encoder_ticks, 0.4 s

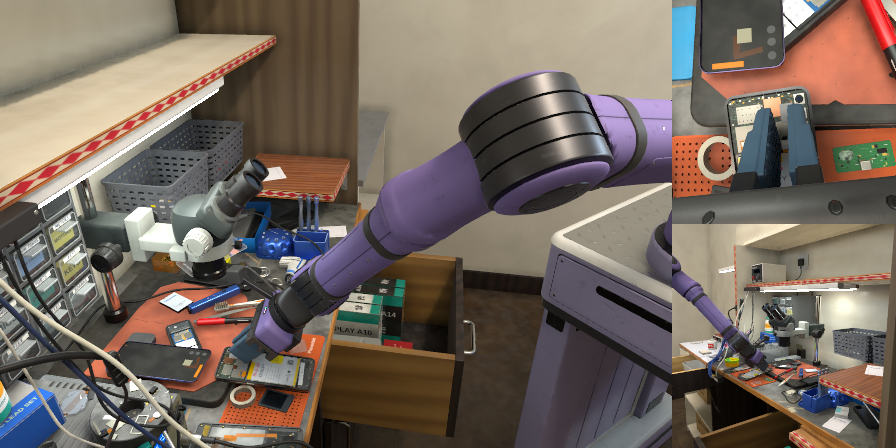R joints 1 75 -43 99 -27 -34 -112, 847 -473 47, 56 -44 -71, -62 -79 0, 10. Camera 1083 172 646, -48 -73 -48, -83 55 -1
2057,2904,1555,3171,1742,1662,770,10

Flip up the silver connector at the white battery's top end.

1972,3010,1473,3213,2021,1509,694,8
